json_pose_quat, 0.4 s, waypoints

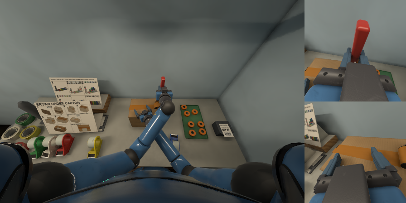R 566 90 210, 85 44 -29, 45 -89 0, 94. L 603 -67 412, 95 4 -31, 4 -100 -3, 26. Base. Head 0 52. Camera 102 -1 904, 62 0 -79, 0 -100 0
{"right": {"position": [0.566, 0.090, 0.210], "rotation": [0.140, -0.782, -0.187, -0.578], "gripper": 0.094}, "left": {"position": [0.603, -0.067, 0.412], "rotation": [0.024, -0.810, -0.005, -0.587], "gripper": 0.026}, "base": [0.000, 0.000, 0.000], "head": [0.000, 0.909]}

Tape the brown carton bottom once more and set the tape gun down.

{"right": {"position": [0.567, 0.089, 0.198], "rotation": [0.136, -0.793, -0.187, -0.563]}, "left": {"position": [0.605, -0.058, 0.409], "rotation": [0.020, -0.812, -0.011, -0.583], "gripper": 0.000}, "base": [0.000, 0.000, -0.001]}
